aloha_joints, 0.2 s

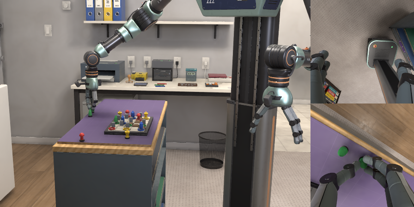R joints -21 56 59 69 -55 79, 236 -669 50, -1 -3 -100, -32 -95 4, 5, tips 0 -12 146, 12 10 147, -12 10 147. L joints -21 19 119 18 -96 99, 302 299 128, 0 0 -100, 0 -100 0, 126, tips 0 75 145, 12 -74 147, -12 -74 147. Torso joints 945. Base. Camera 1390 787 464, -73 -66 -21, -67 74 1
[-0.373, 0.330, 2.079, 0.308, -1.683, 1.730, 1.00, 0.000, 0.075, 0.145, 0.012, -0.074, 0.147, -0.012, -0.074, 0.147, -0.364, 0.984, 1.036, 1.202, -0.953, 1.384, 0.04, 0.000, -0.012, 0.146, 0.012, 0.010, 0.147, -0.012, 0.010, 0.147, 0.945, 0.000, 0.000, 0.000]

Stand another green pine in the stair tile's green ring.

[-0.373, 0.331, 2.079, 0.309, -1.682, 1.731, 1.00, 0.000, 0.075, 0.145, 0.012, -0.074, 0.147, -0.012, -0.074, 0.147, -0.498, 1.101, 1.187, 1.290, -0.930, 1.484, 0.00, 0.000, -0.006, 0.144, 0.012, 0.007, 0.145, -0.012, 0.007, 0.145, 0.945, 0.000, 0.000, 0.000]
